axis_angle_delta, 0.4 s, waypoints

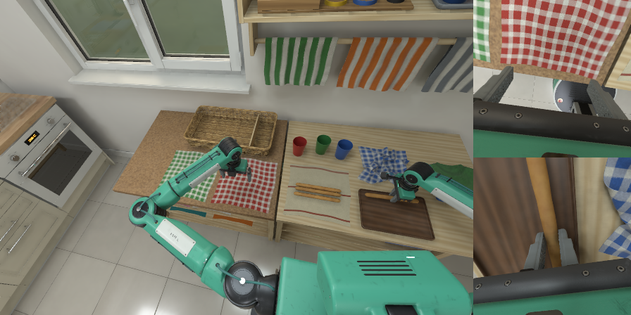R 587 -315 45, 0 0 -100, 100 1 0, 20. L 495 390 186, 0 0 -100, 0 -100 0, 110. Base. Camera 19 180 1038, 55 22 -80, 23 -97 -11

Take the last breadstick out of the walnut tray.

right position: -3.5 15.4 3.9; rotation: 0.39 0.07 -0.92 0.9; gripper: 1.7
left position: 0.0 0.1 0.0; rotation: -0.10 -0.99 0.00 0.1
base: 0.0 0.0 0.0
